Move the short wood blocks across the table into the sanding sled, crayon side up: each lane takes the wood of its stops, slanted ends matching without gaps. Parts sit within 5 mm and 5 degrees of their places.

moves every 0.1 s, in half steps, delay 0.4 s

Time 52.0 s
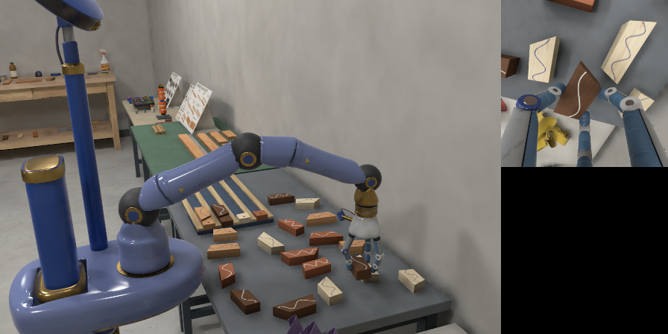C519 R568675566501600500598499519050t500459651i524515650m475515650e491590558

R412498598501428502500
R415498597501428502500
R415498597500428502500
R415500597500428502500
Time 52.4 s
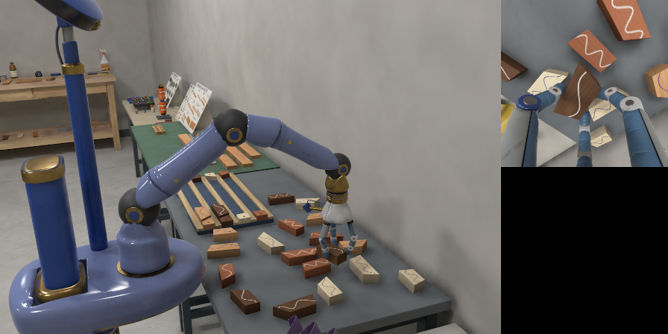C519 R551673585501600500577499564050t500459651i524515650m475515650e482575563

R415500595500430502500
R415500595500430502500
R415502595501430502500
R415504597501428502500
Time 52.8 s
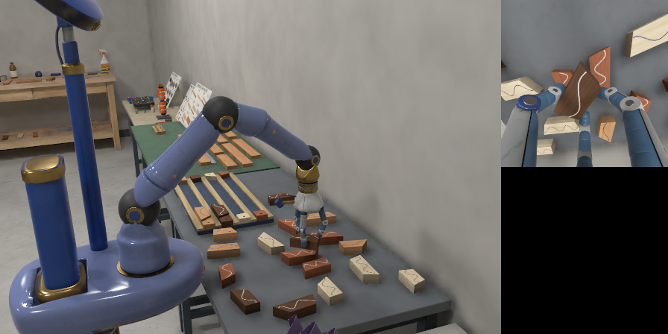C519 R532673606501600500533500594050t500459651i524515650m475515650e475567567

R415504595500428502500
R415504595500430502500
R413506596500430502500
R413506596502428500500e508520545
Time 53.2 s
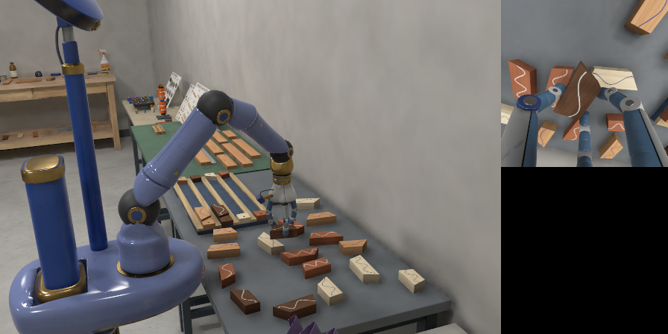C519 R514673627501600500481500598050t500459651i524515650m475515650e471565573

R415506597502428500500
R417506595500430500500
R415506595500430500500
R413504596501430502500
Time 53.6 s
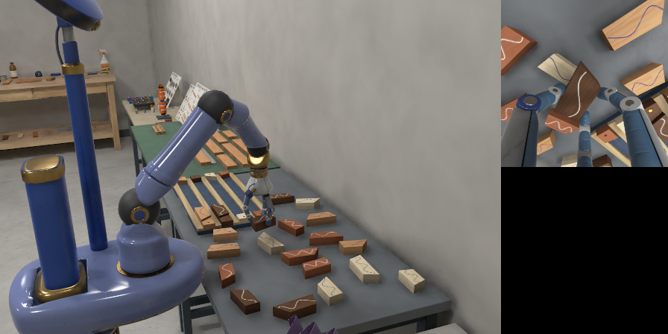C519 R495674647500600499433501575050t500459651i524515650m475515650e470566583

R413504596501430502500
R418504593502430500500
R427502581502438500500
R438500567502450500500
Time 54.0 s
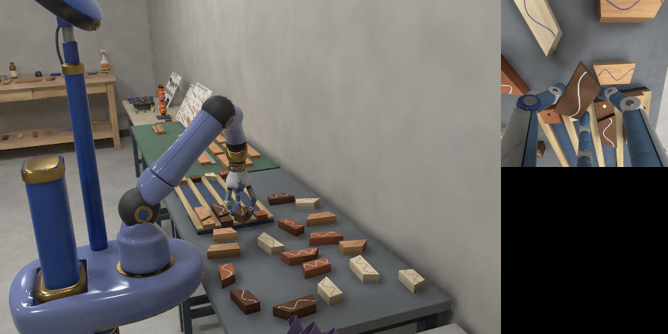C519 R477676668500600499405500530050t500459651i524515650m475515650e471572595

R458500547502466499500
R474500529502480499500
R489500512500490500500
hold
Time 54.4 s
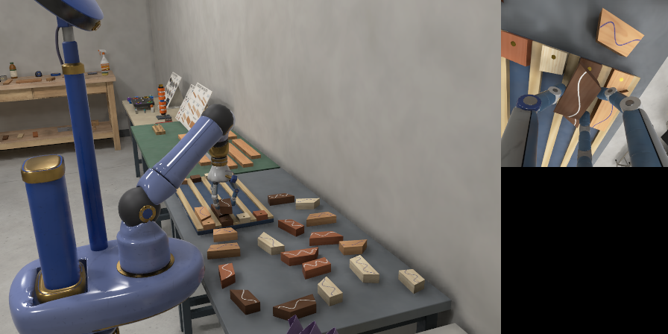C519 R462676684499600499401499487050t500459651i524515650m475515650e469581610

R500500500502500500500
hold
hold
hold
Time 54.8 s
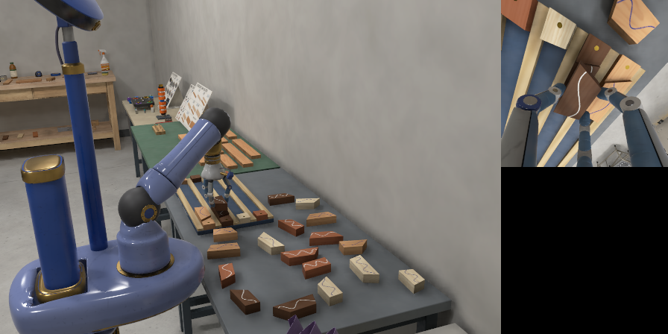C519 R455677692500600499405499469050t500459651i524515650m475515650e466585616

B500503500
B501508500
B501513500
B501519500
B500524500
